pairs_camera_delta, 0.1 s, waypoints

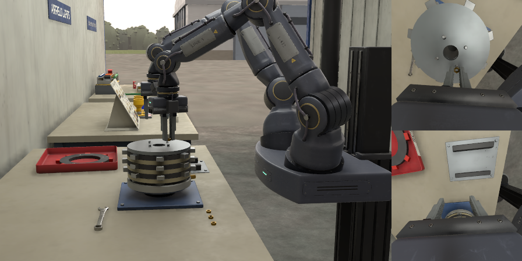R -140 -54 1684, 0 98 17, 99 -2 10, 62. L -83 18 1419, 1 98 17, 91 -8 42, 12. Base. Camera 1289, 0 -98 -18

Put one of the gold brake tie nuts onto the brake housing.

R: position x=+0 y=-1 z=-1 rotation rx=+0.2 ry=-0.5 rz=+0.0 | L: position x=-1 y=+8 z=+1 rotation rx=+0.1 ry=-0.9 rz=-0.1 grip=-4 | base forward=+0 left=+0 turn_left=+0.0
